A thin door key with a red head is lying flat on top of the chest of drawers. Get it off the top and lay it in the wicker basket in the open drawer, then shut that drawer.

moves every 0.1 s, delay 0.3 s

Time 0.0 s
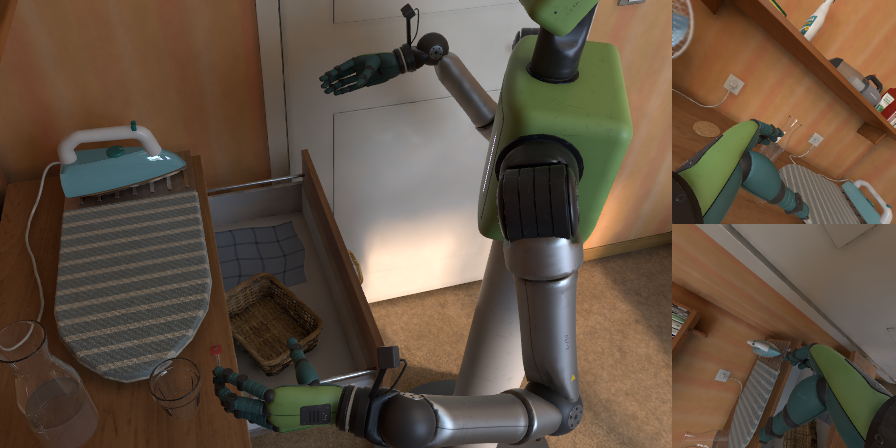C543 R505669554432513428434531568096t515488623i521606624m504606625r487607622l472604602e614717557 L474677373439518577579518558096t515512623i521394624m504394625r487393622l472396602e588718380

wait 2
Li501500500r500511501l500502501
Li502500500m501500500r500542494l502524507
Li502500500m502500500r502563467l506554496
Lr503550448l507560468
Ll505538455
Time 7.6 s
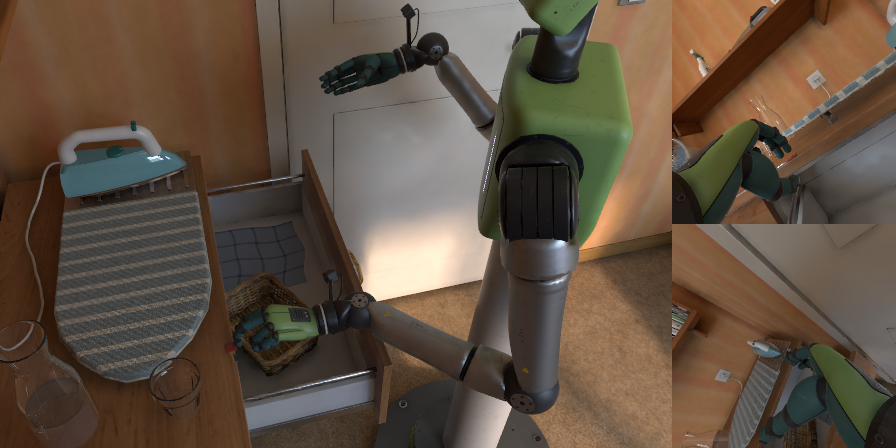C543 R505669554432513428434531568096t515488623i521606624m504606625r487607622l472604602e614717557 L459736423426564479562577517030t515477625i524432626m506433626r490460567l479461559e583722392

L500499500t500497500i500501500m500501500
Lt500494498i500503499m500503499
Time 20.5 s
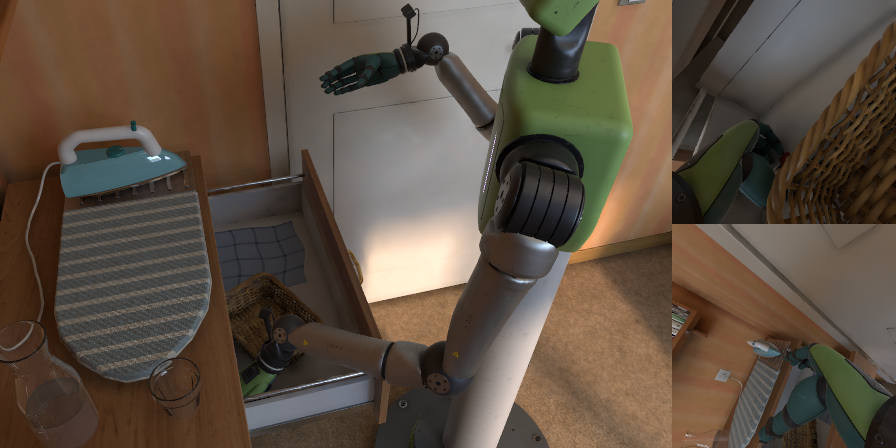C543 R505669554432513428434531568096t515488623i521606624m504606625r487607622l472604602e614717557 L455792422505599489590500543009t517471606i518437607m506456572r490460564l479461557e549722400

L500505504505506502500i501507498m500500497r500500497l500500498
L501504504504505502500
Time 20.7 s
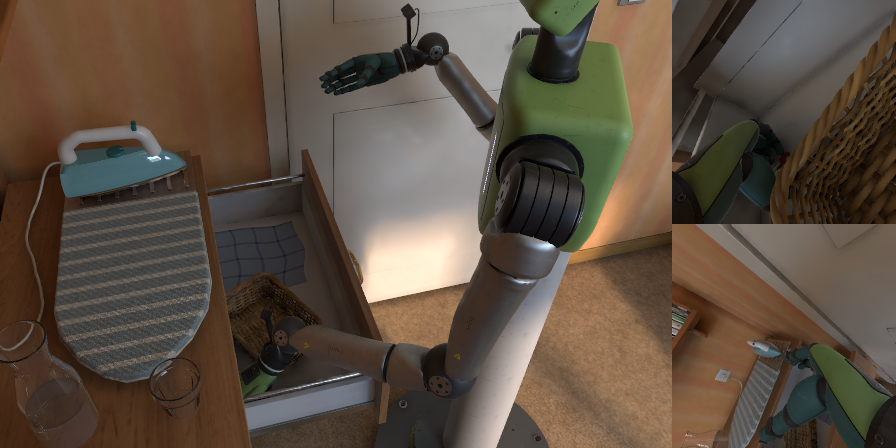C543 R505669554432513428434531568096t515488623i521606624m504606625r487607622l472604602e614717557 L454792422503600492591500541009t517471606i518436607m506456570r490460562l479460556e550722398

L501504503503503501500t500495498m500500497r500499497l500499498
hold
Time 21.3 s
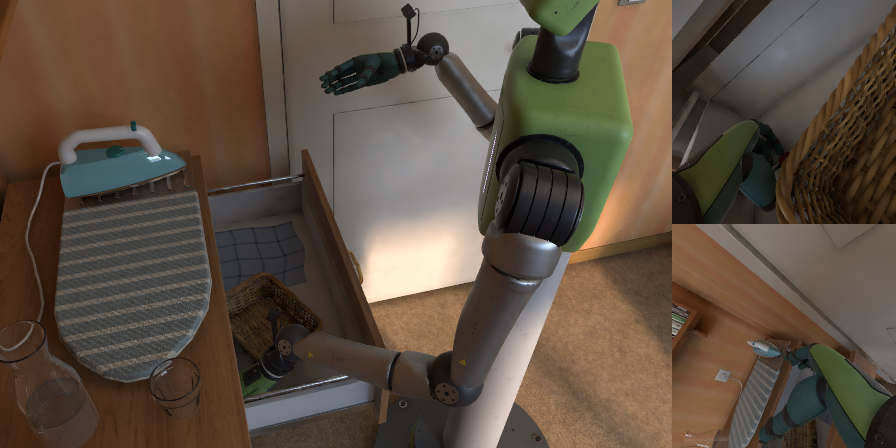C543 R505669554432513428434531568096t515488623i521606624m504606625r487607622l472604602e614717557 L454792425499600500595501532009t517470606i518436607m506456565r490459558l479460553e552721395

Lt501492497
L501503501
L501501501
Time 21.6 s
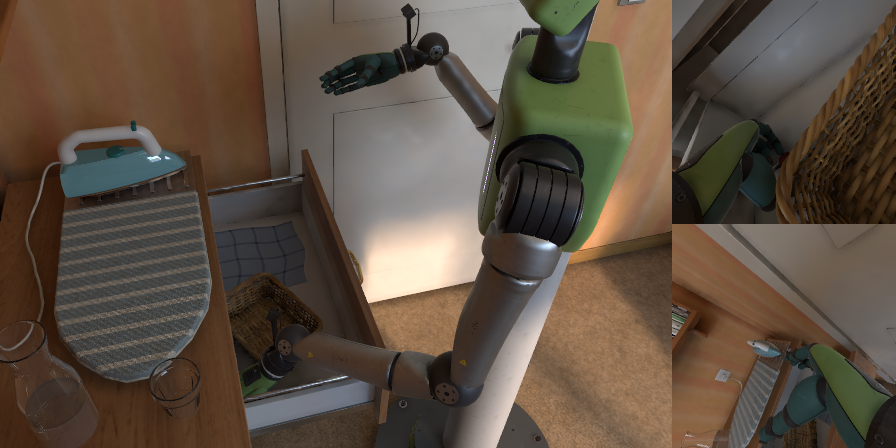C543 R505669554432513428434531568096t515488623i521606624m504606625r487607622l472604602e614717557 L454792425499600500595501532009t517470606i518436607m506455563r490459556l478459551e552721395

L501499501
L501498500
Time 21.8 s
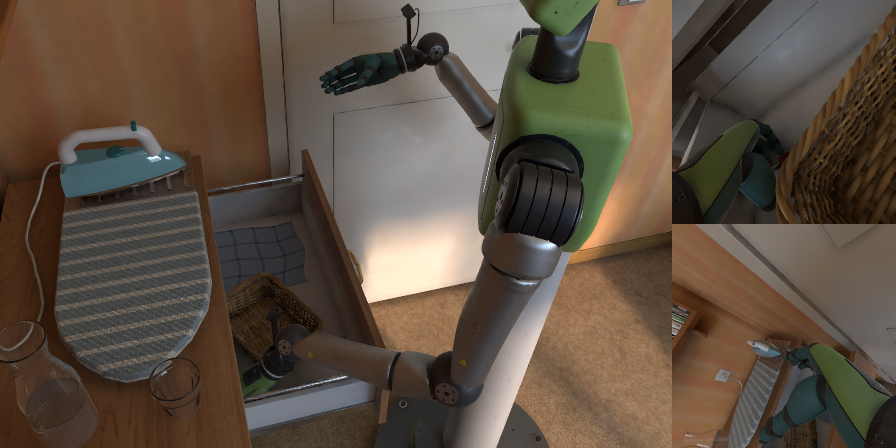C543 R505669554432513428434531568096t515488623i521606624m504606625r487607622l472604602e614717557 L454792425499600500595501532009t517470606i518436607m506455563r490458556l478458551e552721395

L500497500t500493497i501508496
L499495500t500496498i500505498
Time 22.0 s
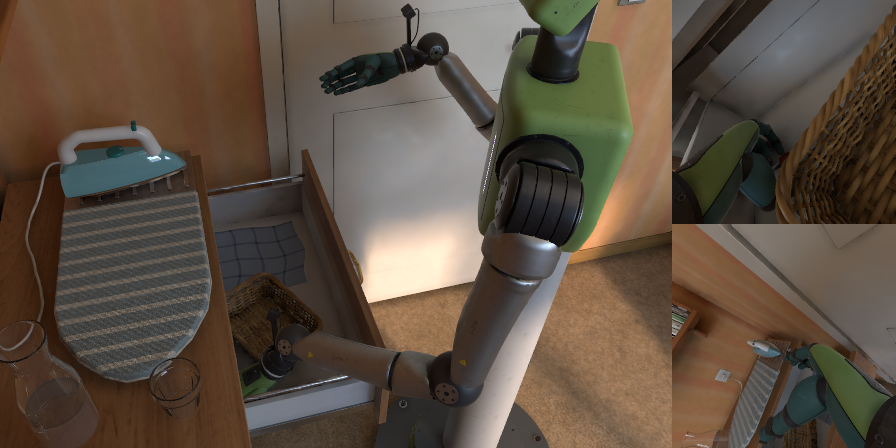C543 R505669554432513428434531568096t515488623i521606624m504606625r487607622l472604602e614717557 L454792425499600500595501532009t517470606i518437608m506455563r490457556l478458551e552721395

L500494500t500497498
L500493500
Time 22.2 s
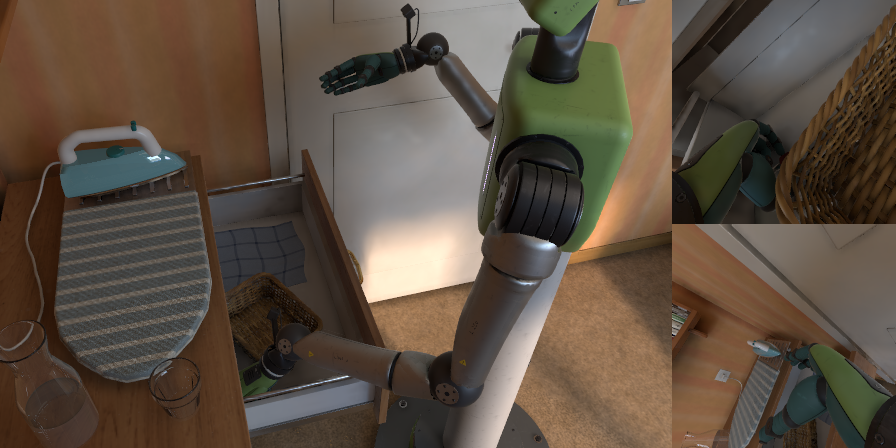C543 R505669554432513428434531568096t515488623i521606624m504606625r487607622l472604602e614717557 L454791425500600500595500532009t518471607i518437608m506455563r490457556l478458551e552721395

L500492500
L500491500m500500501
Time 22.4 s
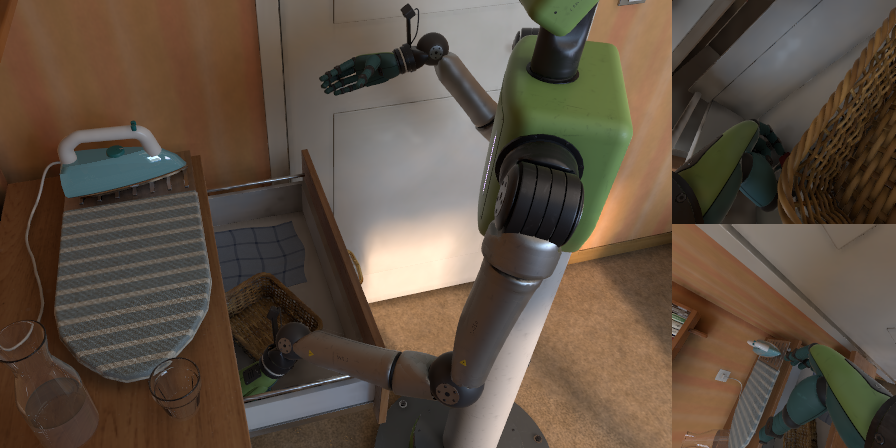C543 R505669554432513428434531568096t515488623i521606624m504606625r487607622l472604602e614717557 L454791425500600500595500532009t517471607i518437608m506455563r490457556l478458551e552721394

L500490500
L500491500
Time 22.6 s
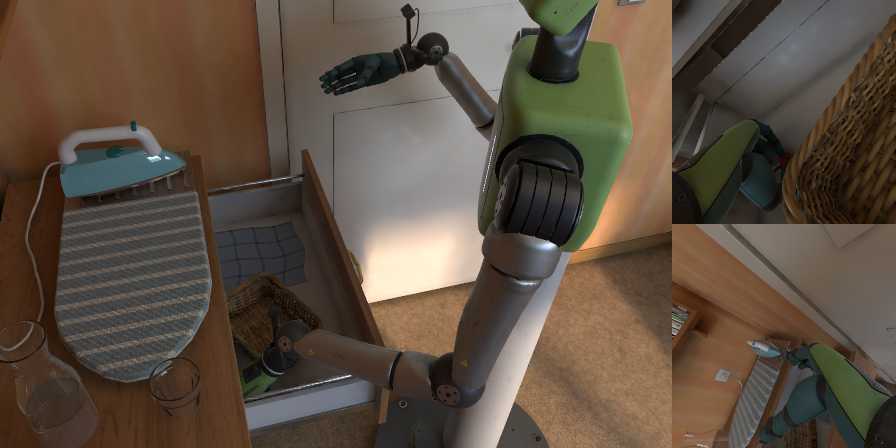C543 R505669554432513428434531568096t515488623i521606624m504606625r487607622l472604602e614717557 L454789425500600500595500532009t518471607i518437608m506455563r490457556l478458551e553721394

L500494500
hold
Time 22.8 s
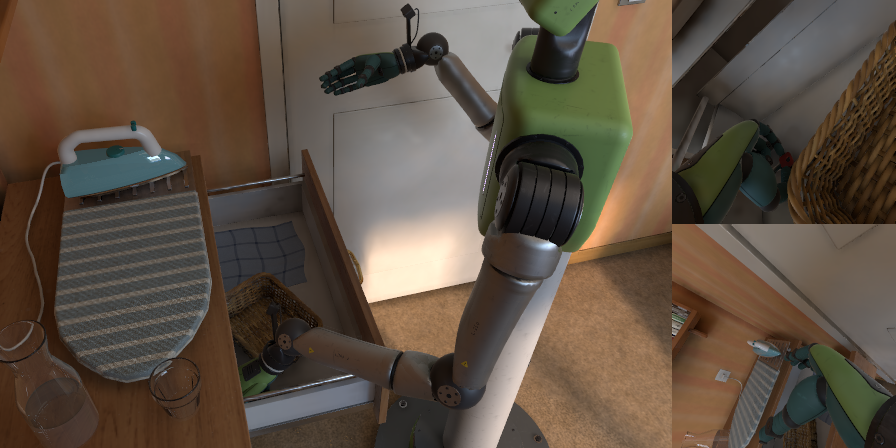C543 R505669554432513428434531568096t515488623i521606624m504606625r487607622l472604602e614717557 L454788425499600500595501532009t518471607i518437608m506455563r490457556l478458551e553721393

hold
hold
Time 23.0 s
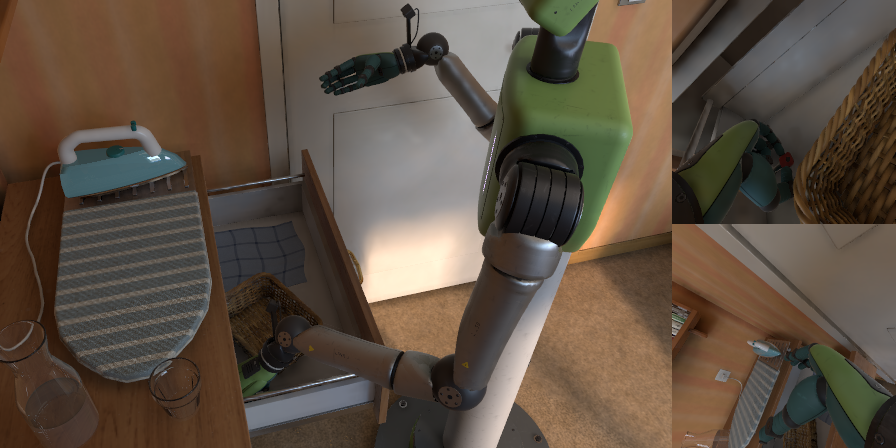C543 R505669554432513428434531568096t515488623i521606624m504606625r487607622l472604602e614717557 L454785425499600500595501532009t518471607i518437608m506455564r490457556l478458551e553721393

L505493502
L511485503
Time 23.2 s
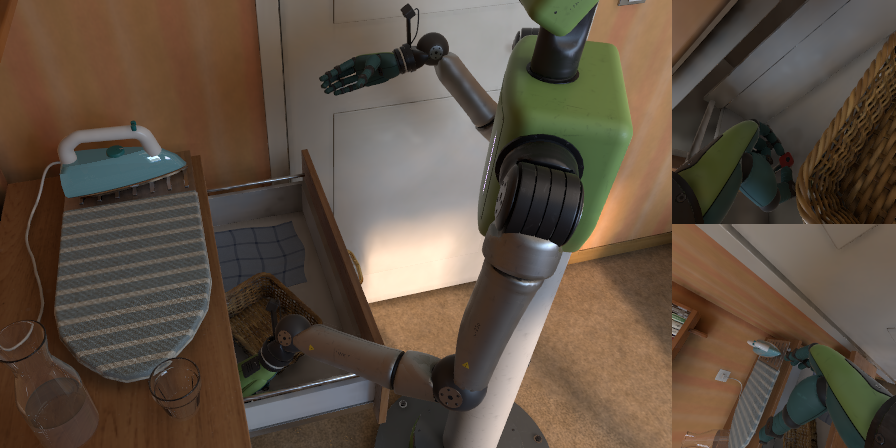C543 R505669554432513428434531568096t515488623i521606624m504606625r487607622l472604602e614717557 L454784425500600500595500532009t518471607i518437608m506455564r490457556l478458551e553721393

L515480504
L516478505
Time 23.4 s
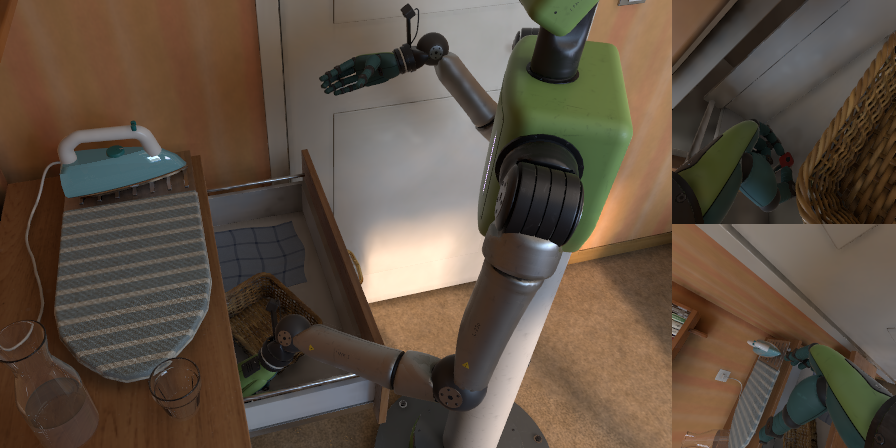C543 R505669554432513428434531568096t515488623i521606624m504606625r487607622l472604602e614717557 L454784425500600500595500532009t518471607i518437608m506455564r490457556l478458551e553721393

L517478505500501499500t499496497i501506497m500500499e510500492
L518477506t499495497i501507497e510499492
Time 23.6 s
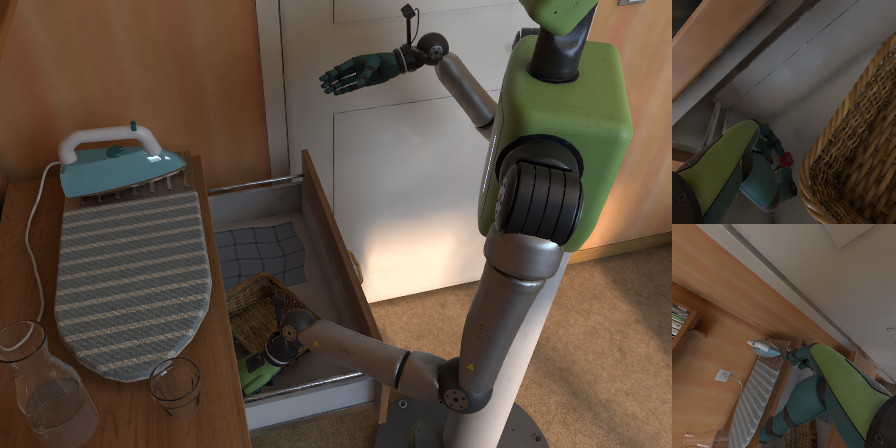C543 R505669554432513428434531568096t515488623i521606624m504606625r487607622l472604602e614717557 L457780425499600500595501532009t518471607i518437608m506455564r490457556l478458551e555721392

L519475508t500494496i502508496e511500495
L519475511t500493496i502509495e510501500
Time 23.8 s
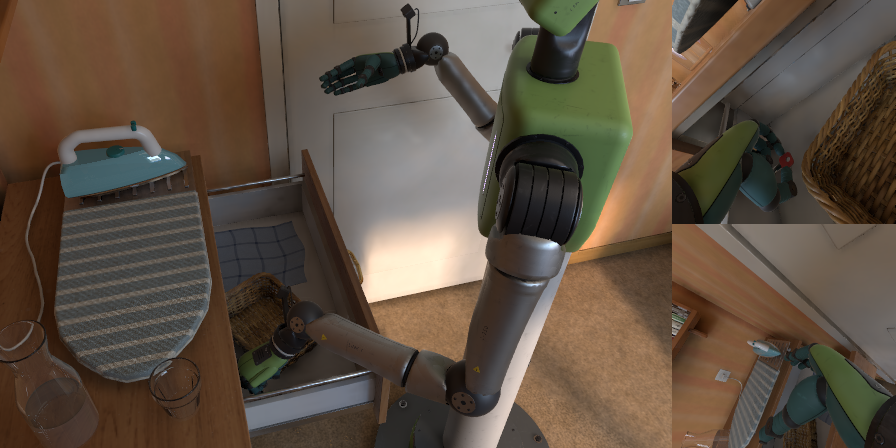C543 R505669554432513428434531568096t515488623i521606624m504606625r487607622l472604602e614717557 L461775427499600500595501532009t518471607i518437608m506455564r490457556l478458551e558722391

L512479520t500492496i502510495e503503509
L505485530e495504520
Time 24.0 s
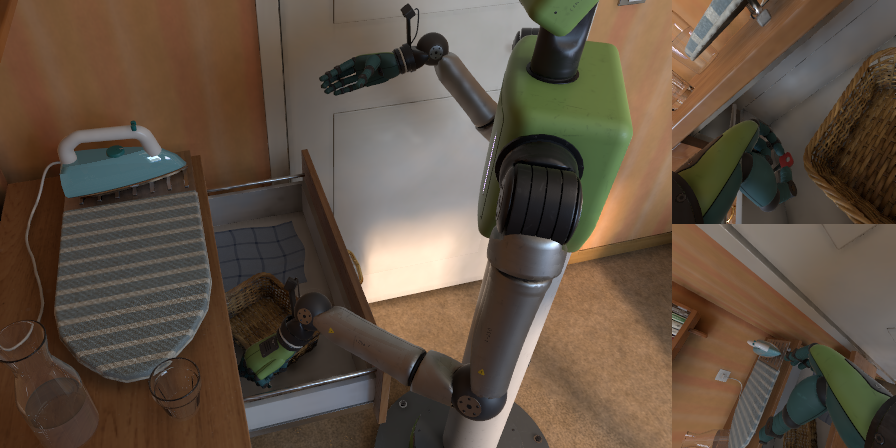C543 R505669554432513428434531568096t515488623i521606624m504606625r487607622l472604602e614717557 L465770428500600500595500532009t517470607i518437608m506455563r490457556l478458551e561722389

L496492537t500493497i501508496e487504527
L489497538t500496498i501506498e477501524
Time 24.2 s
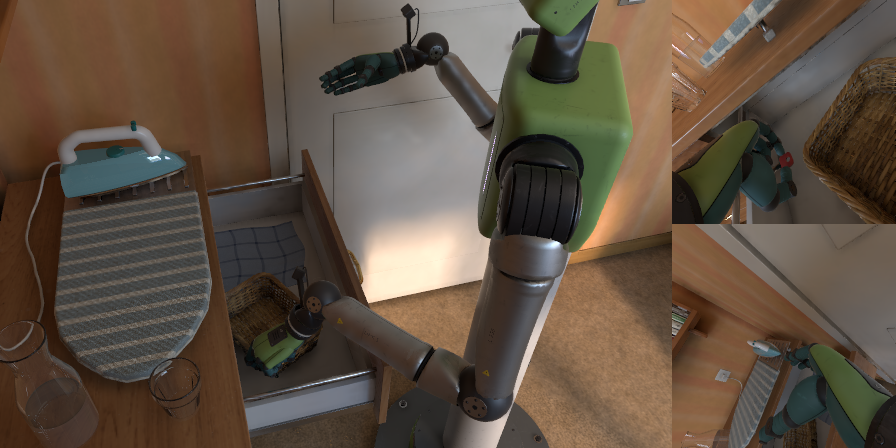C543 R505669554432513428434531568096t515488623i521606624m504606625r487607622l472604602e614717557 L468765430500600500595500532009t517470607i518437608m506455563r490457556l478458551e563722389

L487500540t500497498i501505498e468497517
L487501540e464494513
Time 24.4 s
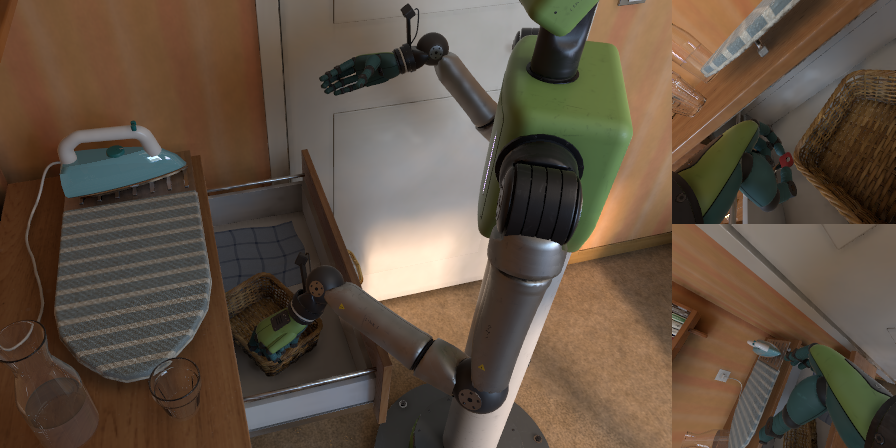C543 R505669554432513428434531568096t515488623i521606624m504606625r487607622l472604602e614717557 L469762436500600500595500532009t517470607i518437608m506455563r490457556l478458551e562723393

L487502538t500496497i500506497e464492513
L488503537t500495497e465490514
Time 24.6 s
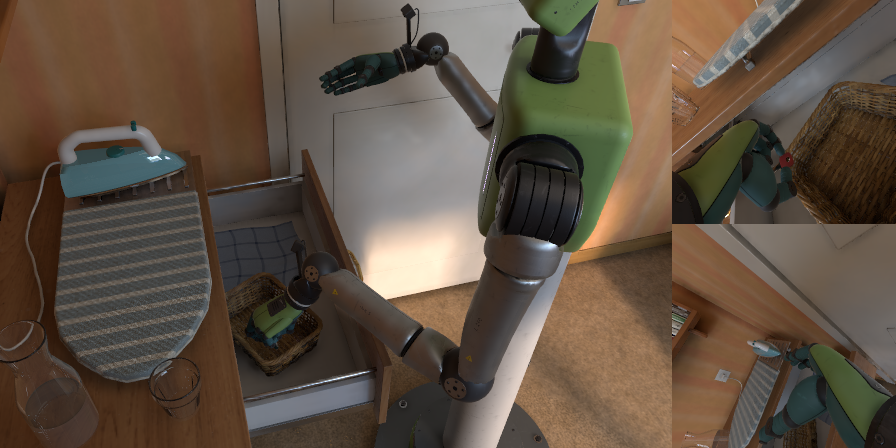C543 R505669554432513428434531568096t515488623i521606624m504606625r487607622l472604602e614717557 L467761445500600500595500532009t517470607i518437608m506455563r490457556l478458551e558723398

L490506533t500494497i501508496e471491516
L491509529e481494521
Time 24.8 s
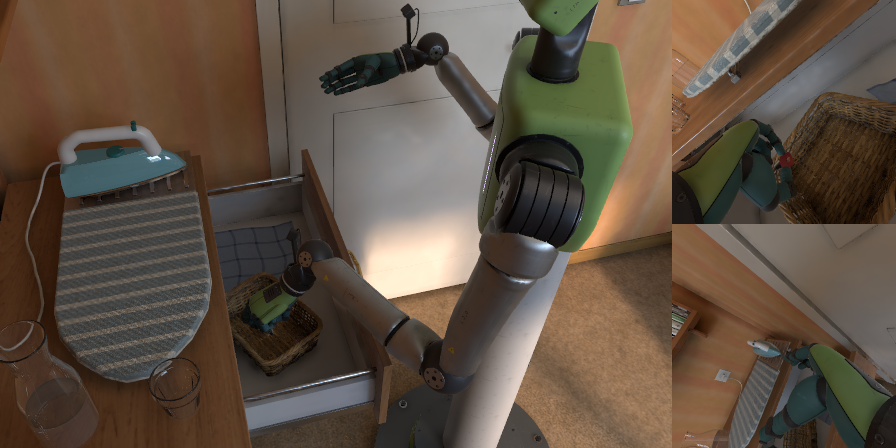C543 R505669554432513428434531568096t515488623i521606624m504606625r487607622l472604602e614717557 L464761454500600500595500532009t517470607i519437608m506455563r490457556l478458551e550722401

L492509525e489496522
L495507519t500493496
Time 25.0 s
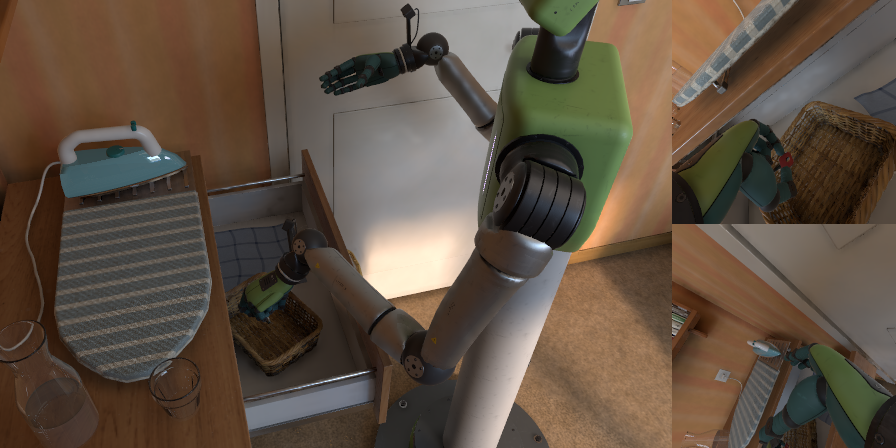C543 R505669554432513428434531568096t515488623i521606624m504606625r487607622l472604602e614717557 L461762464500600500595500532009t517470607i518437608m506455563r490457556l478458551e542720404

L498504510t500494497
Lt500497498i501505498
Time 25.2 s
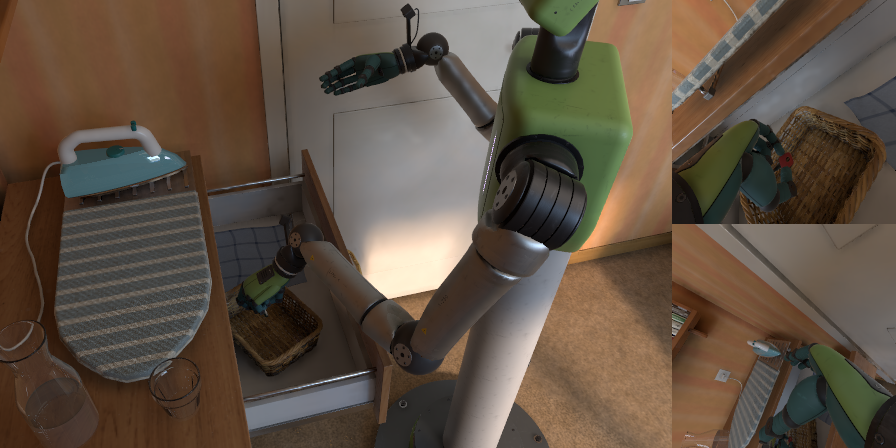C543 R505669554432513428434531568096t515488623i521606624m504606625r487607622l472604602e614717557 L459764470500600500595500532009t517470607i518437608m506455563r490457556l478458551e537718409

hold
hold
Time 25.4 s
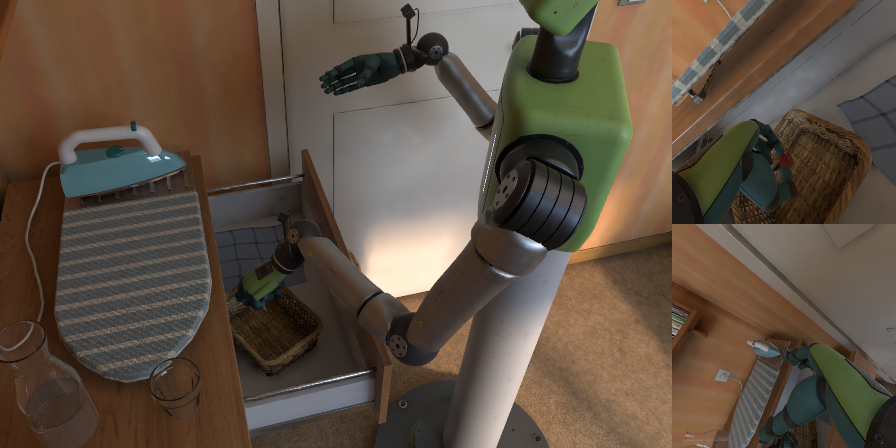C543 R505669554432513428434531568096t515488623i521606624m504606625r487607622l472604602e614717557 L458766473500600500595500532009t517470607i518437608m506455563r490457556l478458551e536718413

L499510500
L499521500500499500500
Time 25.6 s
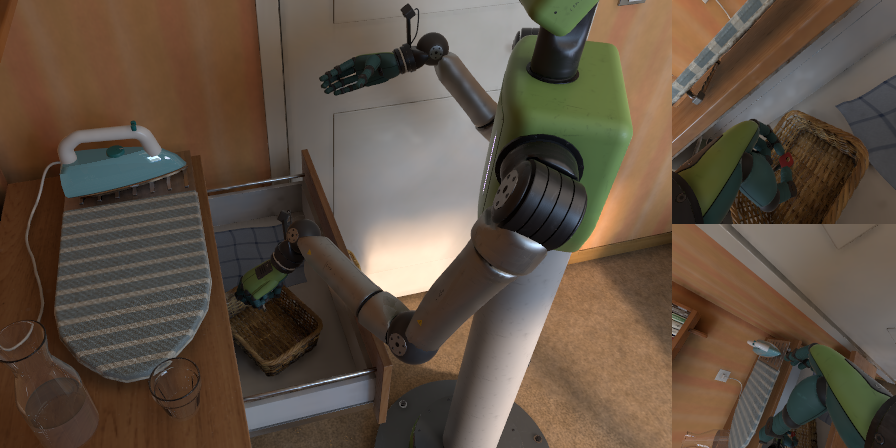C543 R505669554432513428434531568096t515488623i521606624m504606625r487607622l472604602e614717557 L458766474500600500595500531009t517470607i518437608m506455563r490457556l478458551e536718414

L499528500
L499530499
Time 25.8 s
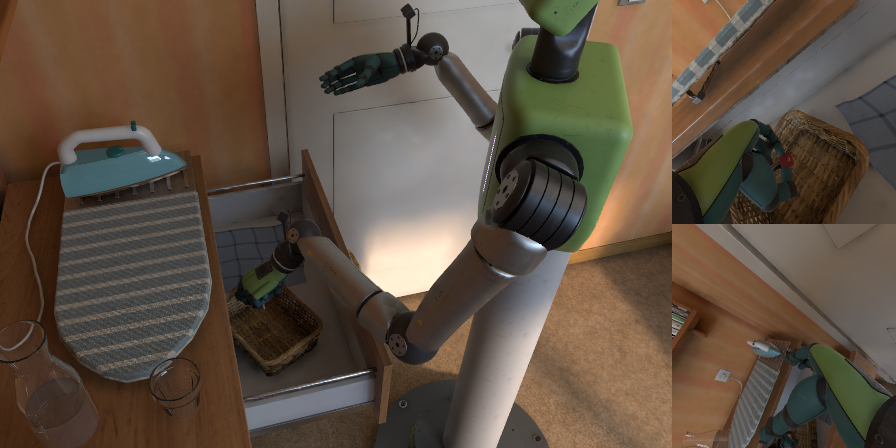C543 R505669554432513428434531568096t515488623i521606624m504606625r487607622l472604602e614717557 L458766474500600500595500531009t517470607i518437608m506455563r490457556l478458551e536718413

L499530499i501505497m500500501
L499529500t500496498i501506497
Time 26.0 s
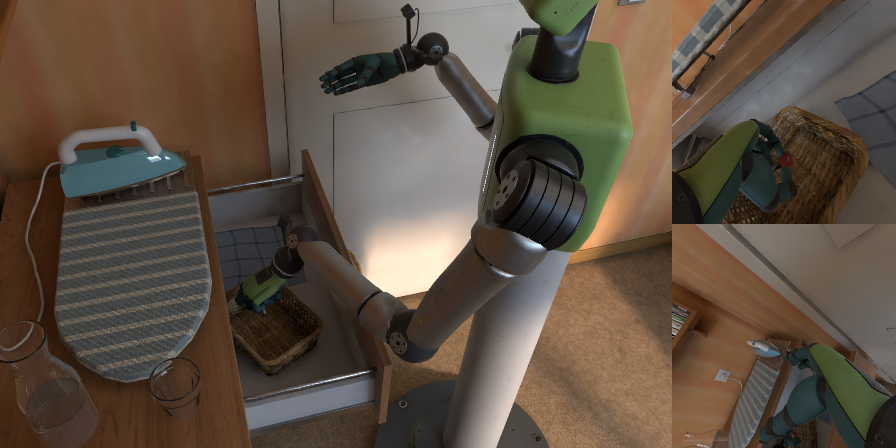C543 R505669554432513428434531568096t515488623i521606624m504606625r487607622l472604602e614717557 L458770474500600500595500532009t517470607i518437608m506455563r490457556l478458551e536718414

L499522500t500495497i501507496
L499515500t500494496i501508496m500500499
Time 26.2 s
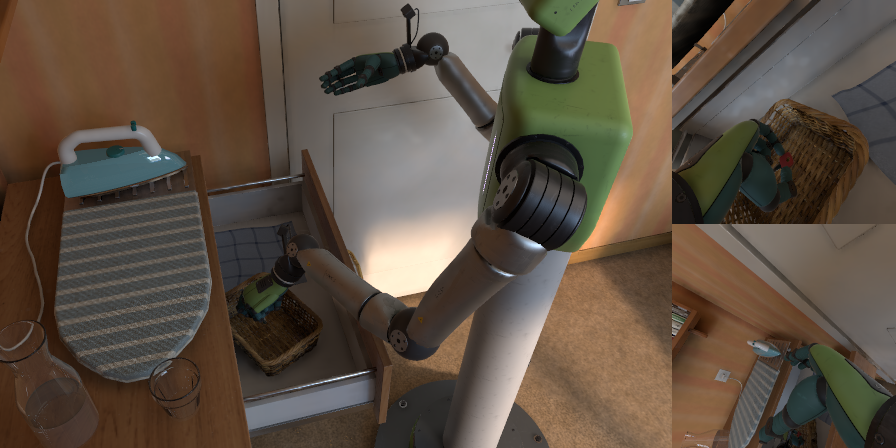C543 R505669554432513428434531568096t515488623i521606624m504606625r487607622l472604602e614717557 L457779474500600500595500532009t517470607i518437608m506455563r490457556l478458551e537718416

L500511500t500495497i501507497
L500509500t500497498i501505498
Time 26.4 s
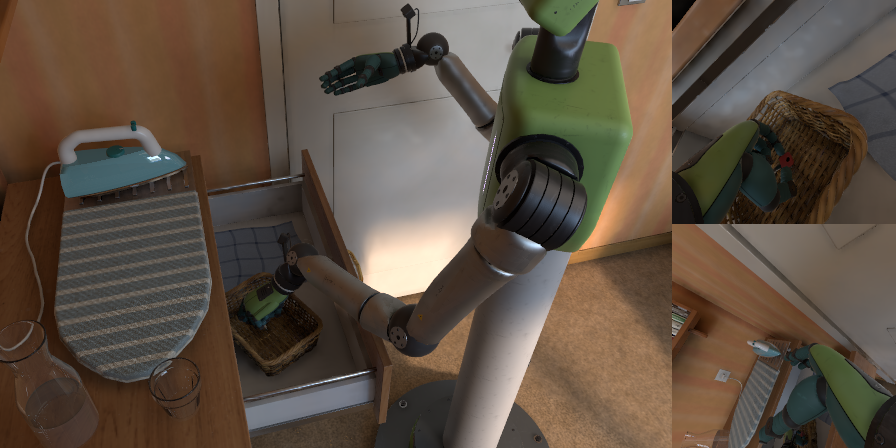C543 R505669554432513428434531568096t515488623i521606624m504606625r487607622l472604602e614717557 L457783474500600500595500532009t517471607i518437608m506455564r490457556l478458551e537718418

hold
L500501500m500500501
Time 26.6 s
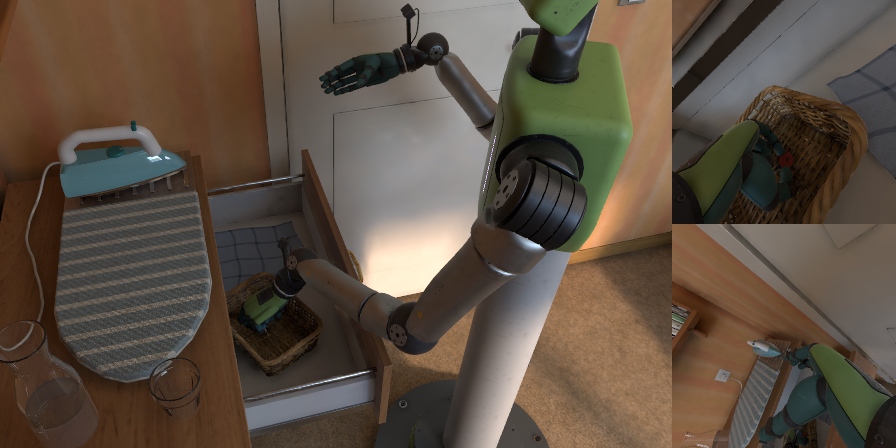C543 R505669554432513428434531568096t515488623i521606624m504606625r487607622l472604602e614717557 L457788474500600500595500532009t517471607i518437608m506455563r490457556l478458551e537718419

hold
hold
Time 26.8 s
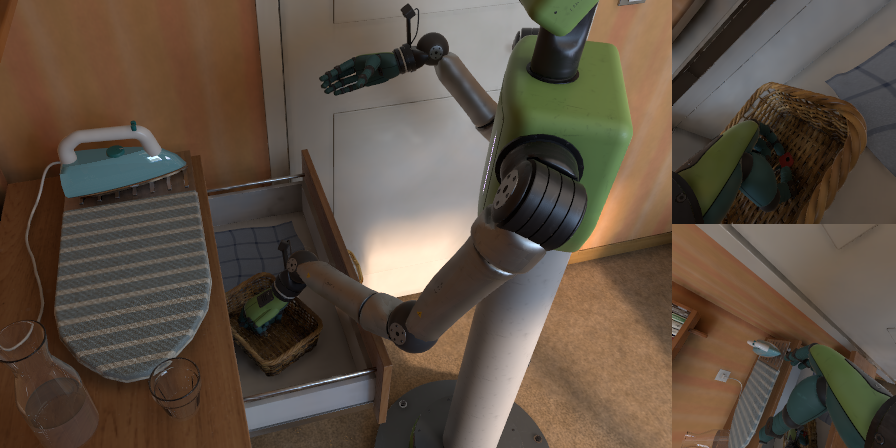C543 R505669554432513428434531568096t515488623i521606624m504606625r487607622l472604602e614717557 L457789474500600500595500532009t517471607i518437608m506455563r490457556l478458551e537718419

R501505498503499501500 Lt499499499i500503499
R503511494506499502500 Lt499500500i500501500m500500499
R506518490511498503500 Lt500501500i500499500
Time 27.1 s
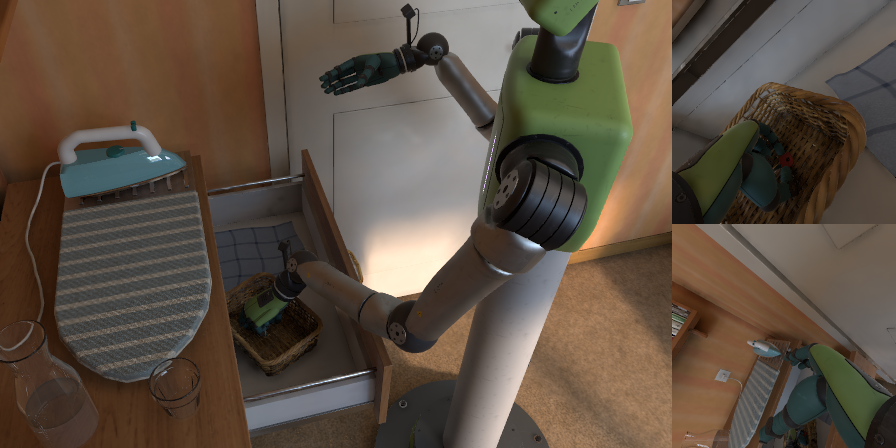C543 R505669554432513428434531568096t515488623i521606624m504606625r487607622l472604602e614717557 L457789474500600500595500532009t517471607i518437608m506455563r490457556l478458551e537718420

R507523487515498505500 Lt500502500i500498500
R508527486516497505500 Lt500503500i500497500
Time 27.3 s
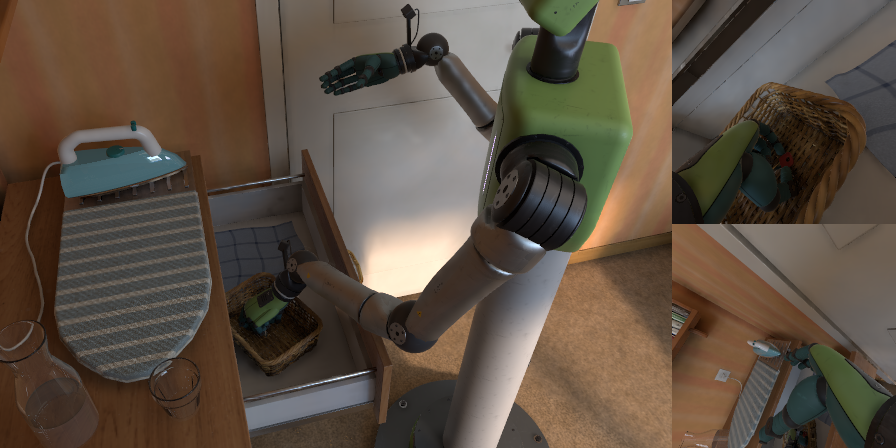C543 R505670554432513428434530568096t515488623i521606624m504606625r487607622l472604602e615717556 L457789474500600500595500532009t517471607i518437608m506455564r490457556l478458551e537718420

R508528486516497505500 L500499500t500504500i500496500
R508528485517497506500 L501492500t500506501i499493500m500501504r500501504l501502502e498500494
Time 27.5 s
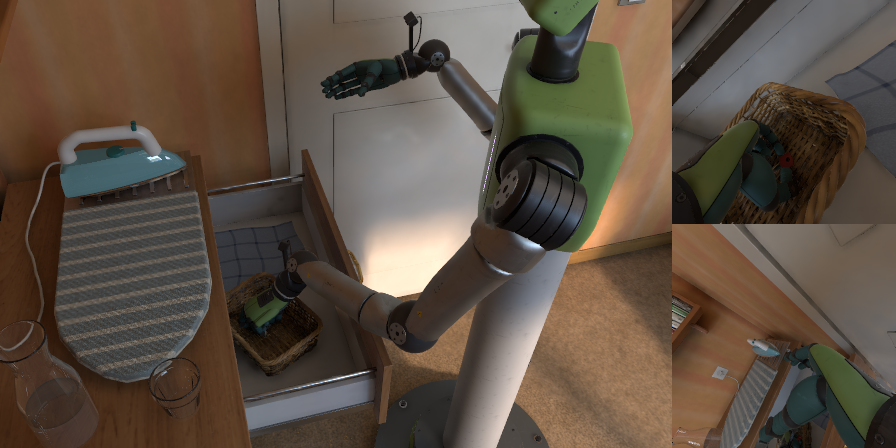C543 R506674551433518428432522570096t515488623i521606624m504606625r487607622l472604602e619717553 L457789474500600500595500532010t517471607i518437608m506455563r490457556l478458551e537718419

R508528485517497506500 L502481501500500501500t500503500i499496500m500501506l501502503
R508528485516497505500 L504469502499500502500i499497500m500500506r501503504l500502506
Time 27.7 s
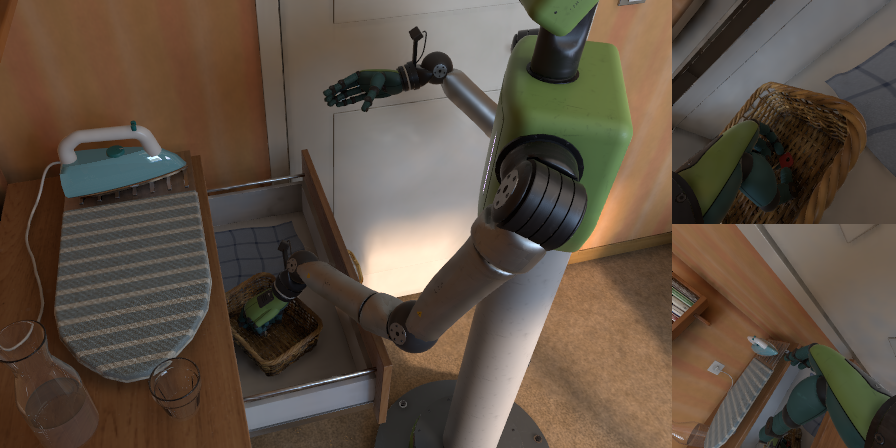C543 R508680548433524430430511570096t515488623i521606624m504606625r487607622l472604602e625717549 L457789474500600500595500532012t517472607i518436608m506455563r490457556l478458551e537718419

R509529485517497505500 L507462503499500503500t499501499i499498500m500500506r500501505l500501505
R509528485517497505500 L509458503499500503500m500500505r500501505
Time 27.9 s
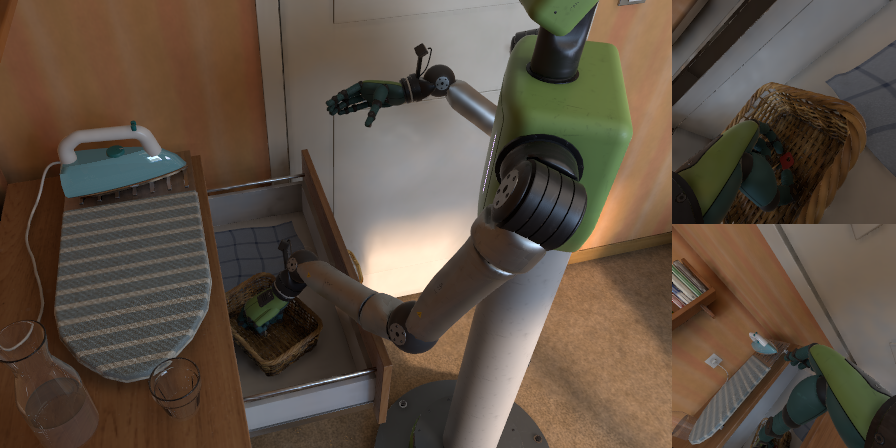C543 R510687545434531432428498569096t515488623i521606624m504606625r487607622l472604602e632716545 L457788474500600500595500532017t517475607i518432608m506456563r490458557l478459551e536718418

R508528485517497505500 L510457502498500504500t500502500i500498500m500500504r500499503
R508528485516497505500 L512457501498500506500t500502500i500498500r500500502l501500502e503502491
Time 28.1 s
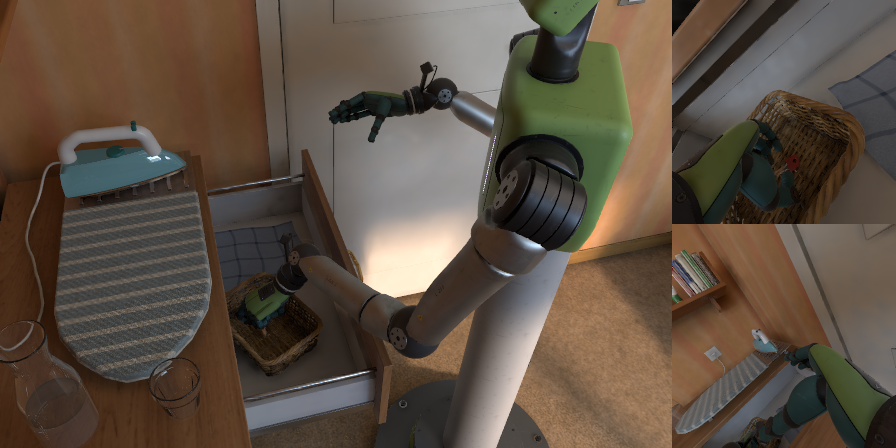C543 R511693542434536434426487566096t515488623i521606624m504606625r487607622l472604602e638714542 L458781474498600499595502532019t517477607i517430608m506456568r490459560l478460554e537718416

R508528484516497505500 L514458501498501507500t500503500i500497500r500500502
R508528485517497505500 L514463500497500508500t499504500i499496500m500500501
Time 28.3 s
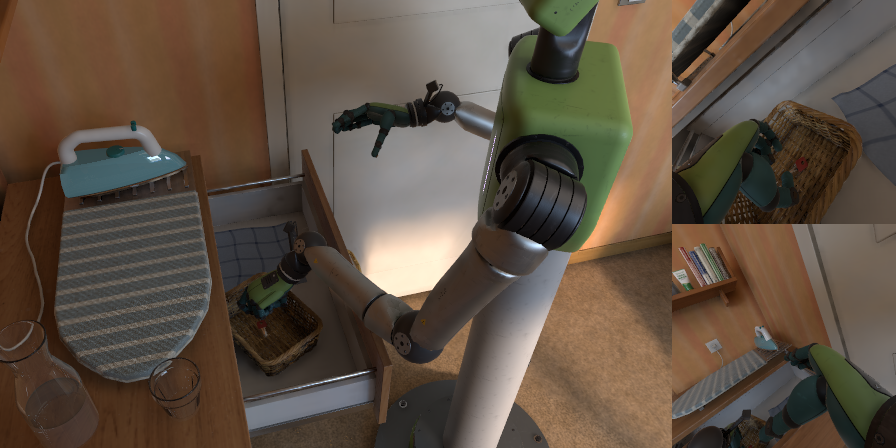C543 R513698540434541437426478563096t515488623i521606624m504606625r487607622l472604602e644711541 L459775474496600499595504532020t517477606i517429608m506456571r490460562l478461557e539719414

R509528485517497506500 L514469499497500508500t500502500i500498500
R509529484516497505500 L513473499497500508500t499504501i499496500
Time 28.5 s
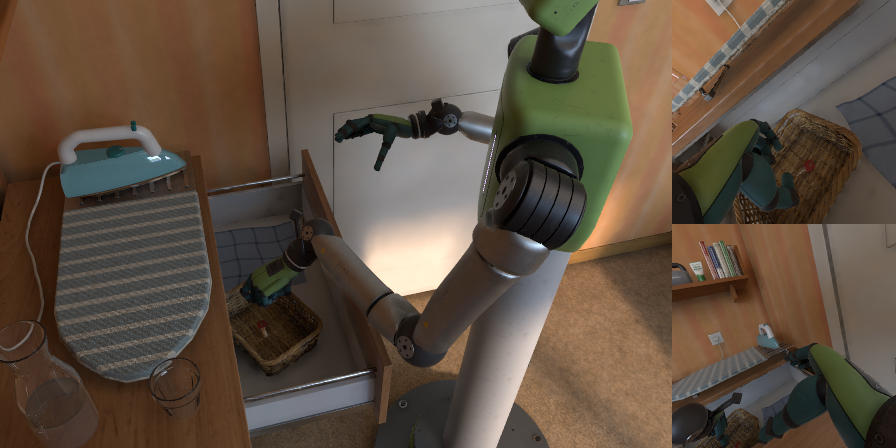C543 R515706536434547442426465557096t515488623i521606624m504606625r487607622l472604602e648708543 L462762475491600497594509532022t517479606i517427608m506456573r490459565l478461558e540719412

R508529484516497505500 L513475498497500508500t500503501
R508529485517496505500 L513475498497500508500t499505504i499495504e501500495
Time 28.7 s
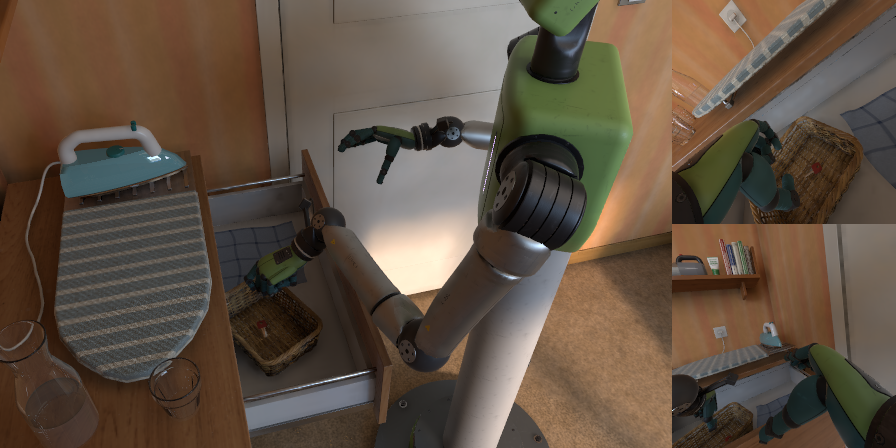C543 R517712532433552447426455550096t515488623i521606624m504606625r487607622l472604602e651705545 L465754474485599496594515532025t516481606i516425608m506456574r490460566l479461559e541720411

R509529485517496505500 L513476499497500508500t500502501i500499501
R508528484517497505500 L512476499497500508500t499505506i499496507
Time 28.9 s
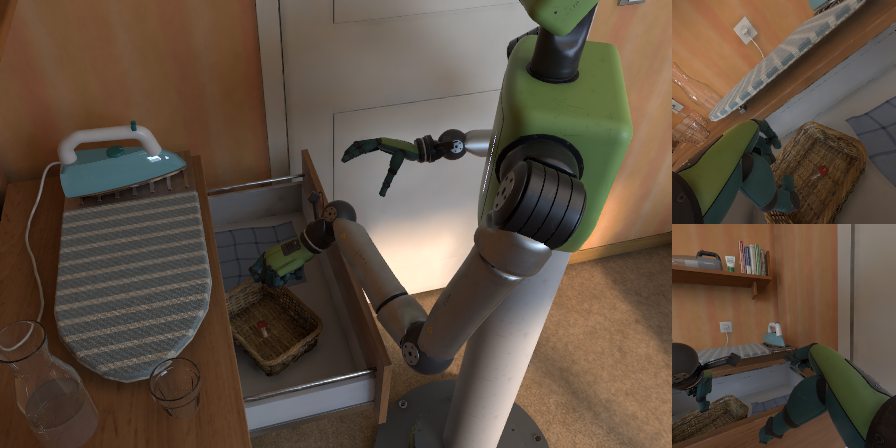C543 R519719529432555452427446542096t515488623i521606624m504606625r487607622l472604602e653702549 L468748474479598493592522531027t516482607i516424608m506456574r490460566l479461560e542720410

R508529483517497505500 L512476498497500507500t500503504i500498504
R508528484516497505500 L512476498497500507500t500506508i500495508
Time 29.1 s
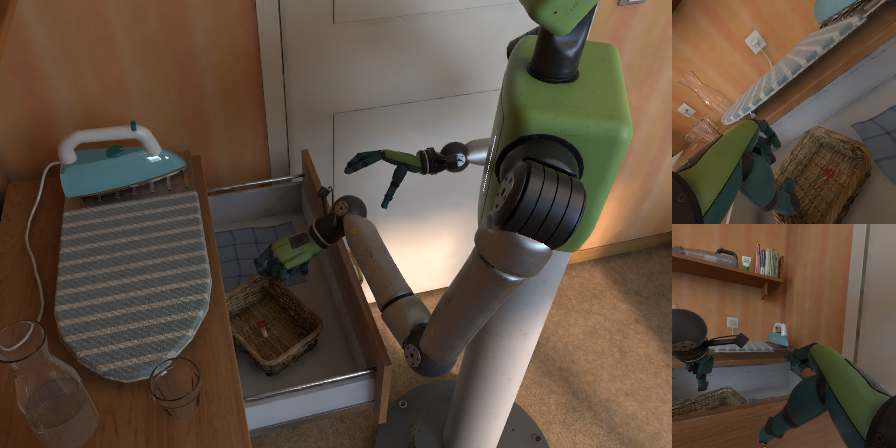C543 R520725526430558458428438532096t515488623i521606624m504606625r487607622l472604602e653700552 L471742473473596491591528531032t516485608i516421609m506456574r490460566l479461560e543720408

R508529485516497505500 L512476498497500508500t500502503i500498502
R508530484517496505500 L512476498498500508500t500504507i500495508e497499497
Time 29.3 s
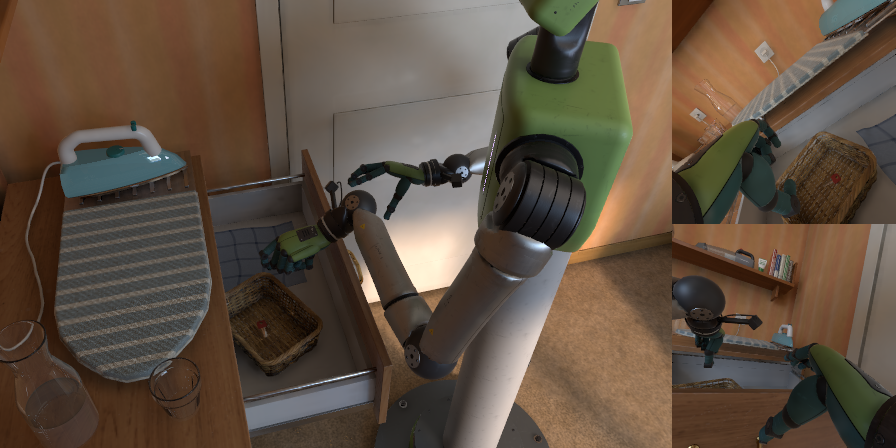C543 R522732523429561464431432522096t515488623i521606624m504606625r487607622l472604602e653700552 L473737473467594489589535530034t516487610i515419611m506456574r490460566l479461560e543721408

R507531484516496505500 L512477498498500508500t500501503i500498503
R501534487513498504500 L510480499497500507500t500504506i500496506
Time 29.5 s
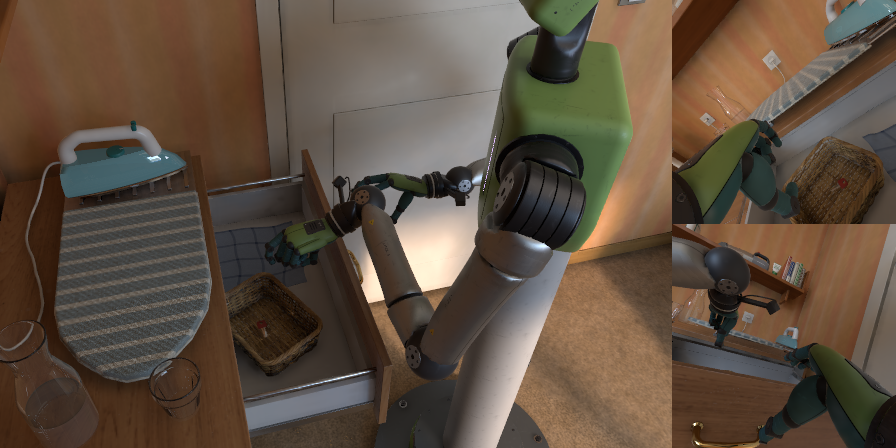C543 R524738520427562471433427512096t515488623i521606624m504606625r487607622l472604602e653701552 L476731472462592487587540529039t515490614i515416616m506456574r490460566l479461560e544721407

R496537489509499503500 L508485499498500505500t498503504
R492533493505499501500 L504491499
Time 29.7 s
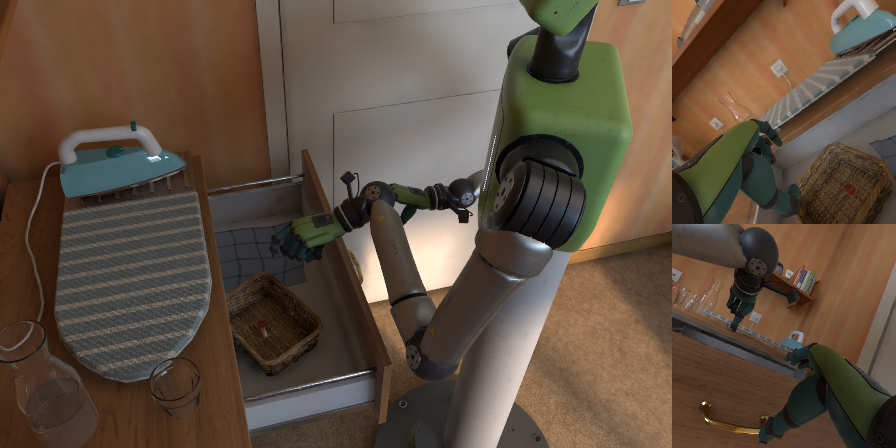C543 R525743517426562475435424504096t515488623i521606624m504606625r487607622l472604602e652702551 L477727472458590486585544529041t515492617i515415618m506456574r490460566l479461560e543720406

R491525496 Lt500501501
R494514498 L500500500
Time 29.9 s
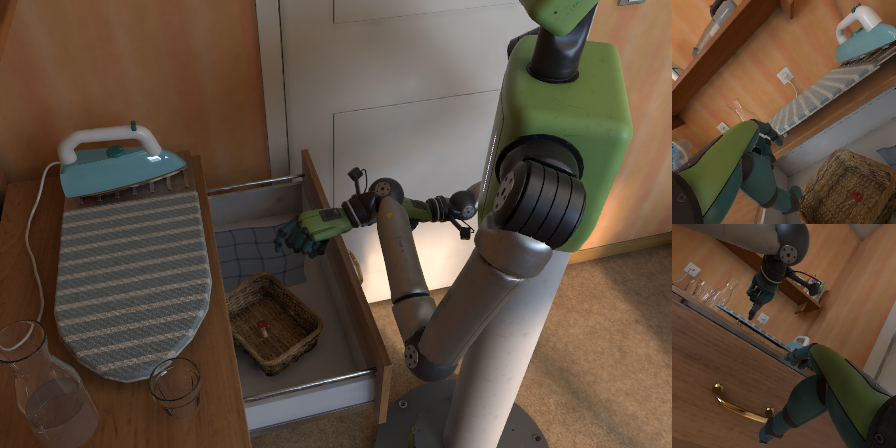C543 R526752514423562482439421491096t515488623i521606624m504606625r487607622l472604602e649705549 L480721471452586484582551527045t515494621i515411623m506456574r490460566l479461560e543720406

hold
hold
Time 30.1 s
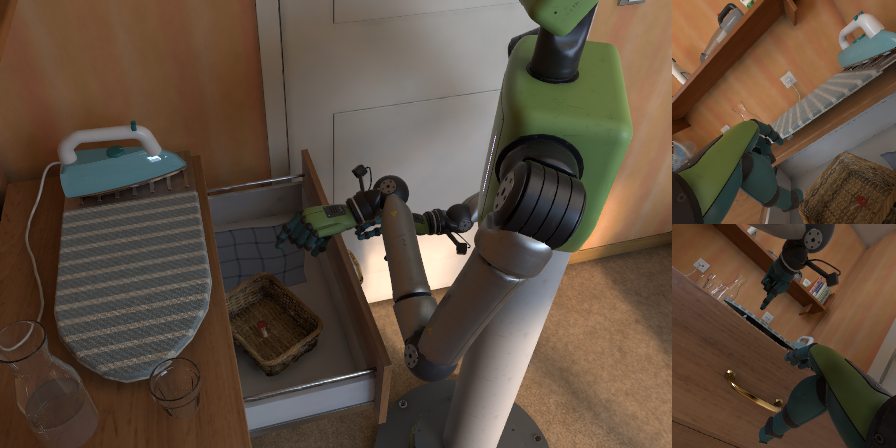C543 R525758512423561484440421488096t515488623i521606624m504606625r487607622l472604602e645708547 L481719471450585484581553527048t514496624i515409625m506456574r490460566l479461560e543720406

hold
R491500498
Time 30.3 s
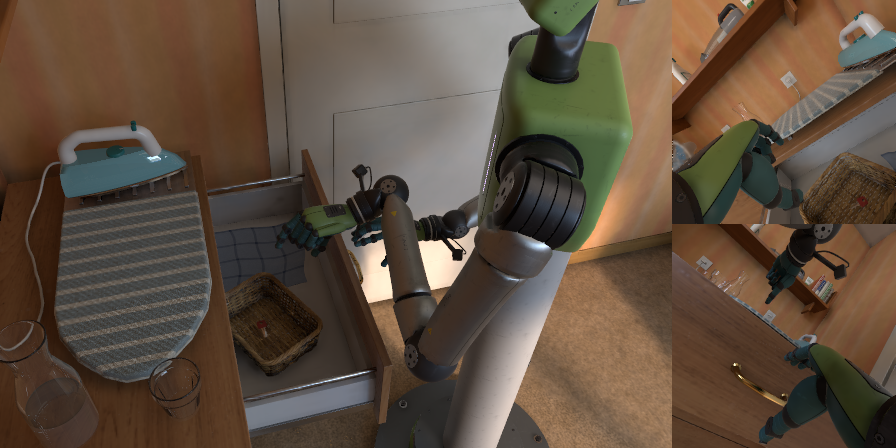C543 R523763511423561484440421487096t515488623i521606624m504606625r487607622l472604602e643710546 L481719471450585483581553527049t515497624i515410625m506456574r490460566l479461560e543720406

R483500495
R481500495
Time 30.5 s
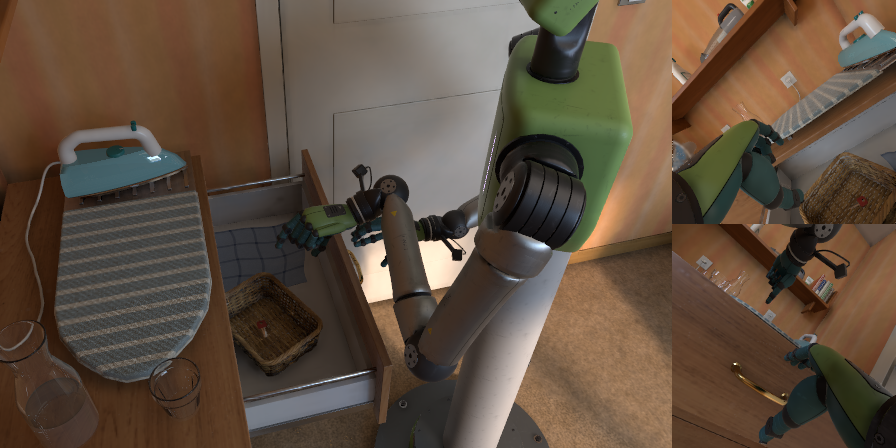C543 R523763511423562484440421487096t515488623i521606624m504606625r487607622l472604602e643710546 L481719471450585483581553527049t515497624i515410625m506456574r490460566l479461560e543720406

R482500495
R477500494500499501500
